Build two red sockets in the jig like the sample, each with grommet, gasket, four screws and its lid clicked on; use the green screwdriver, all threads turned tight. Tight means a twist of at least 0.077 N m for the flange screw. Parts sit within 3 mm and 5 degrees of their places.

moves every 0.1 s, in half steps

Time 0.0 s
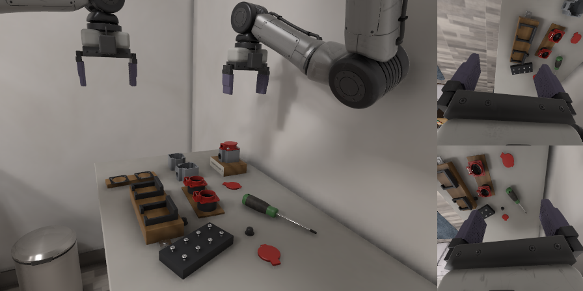C517 R518520437500600500590500543094e566502378 L437516409500600500590500543094e381476350

hold
R497508494500504500500e506498497
R492518485500508500500e513496494
R481538467500516500500e522496487
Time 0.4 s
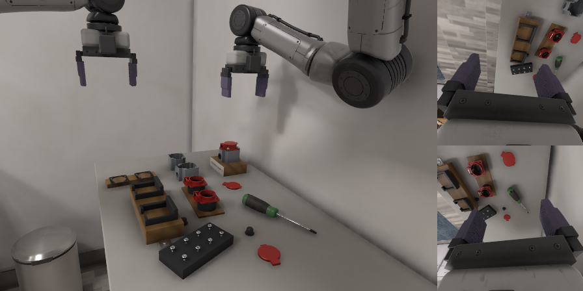C517 R516523435500600500592500539094e567502377 L437516409500600500590500543094e381476350

R470560450500524500500e527498480
R462578435500532500500e512510462
R457588428500538500500e487526439
R452592422500538502500
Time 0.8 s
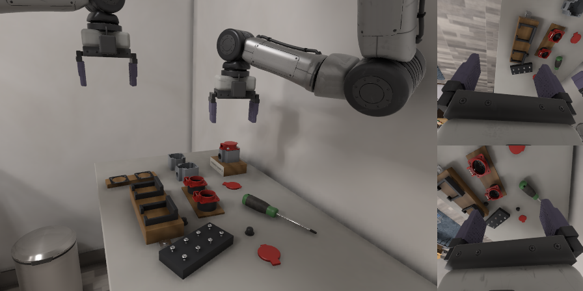C517 R508539421500600500599500516094e569504369 L437516409500600500590500543094e381476350

R452594420500538502500
R456590426500538500500
R460582433500536500500
R468564446500528500500
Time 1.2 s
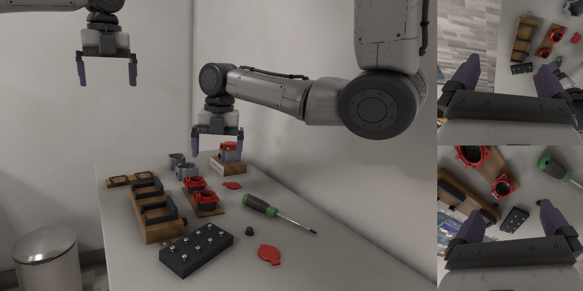C517 R499557406500600500599500490094e561510353 L437516409500600500590500543094e381476350

R478544463500518500500
R489524481500510500500
R495508493
hold
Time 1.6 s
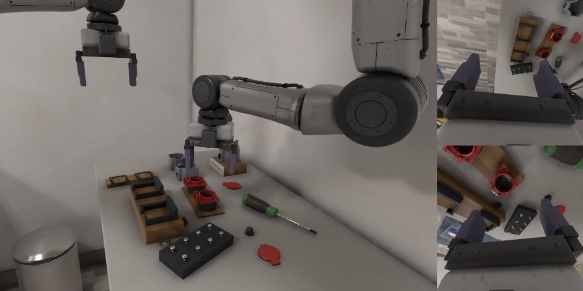C517 R497562402500600500599500483094e557511347 L437516409500600500590500543094e381476350

hold
hold
B501500497
B505500488
B511500477
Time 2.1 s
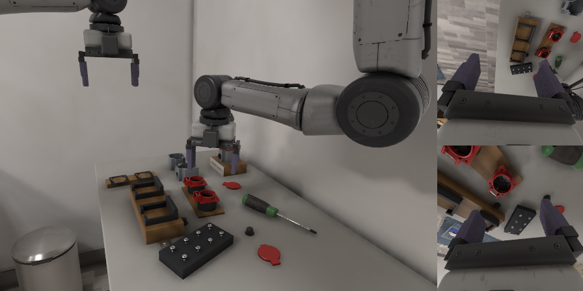C517 R499562403500600500598500481094e557511347 L438516411500600500591500541094e381476352

B517500465
B522501454
B526502443
B530503435
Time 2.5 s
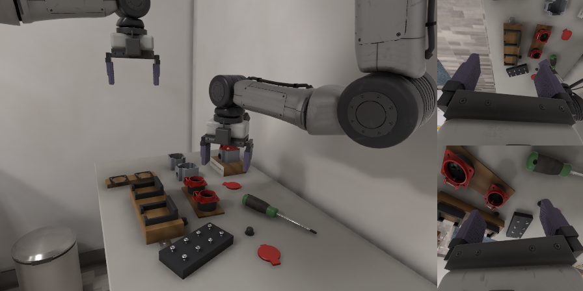C517 R506562408500600500595500470094e558511345 L447516423500600500595500530094e383476373

B533504429
B536507424
B537510420
B538512419
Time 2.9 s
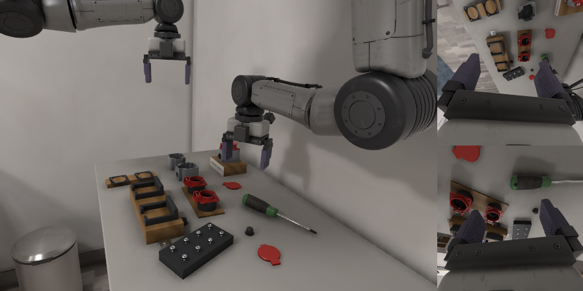C517 R520562415500600500585500447094e556511342 L467516444500600500600500506094e392476407

B537513419
B535515421
B531516426
B527517432
